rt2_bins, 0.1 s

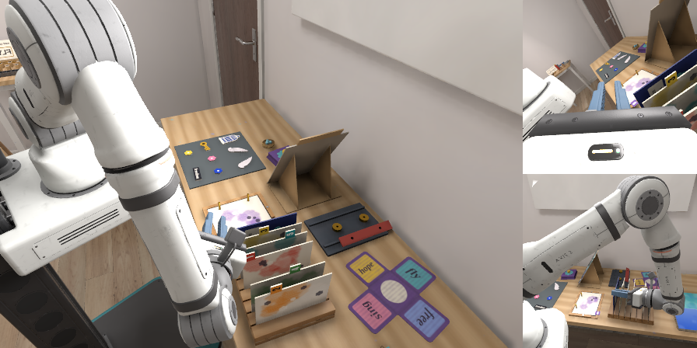R 209 -331 196, 61 77 -18, 65 -62 -44, 16. Base. Camera -20 -722 669, 53 58 -62, 73 -69 -2

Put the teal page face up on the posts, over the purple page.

0 129 125 132 116 121 145 217 128 128 128
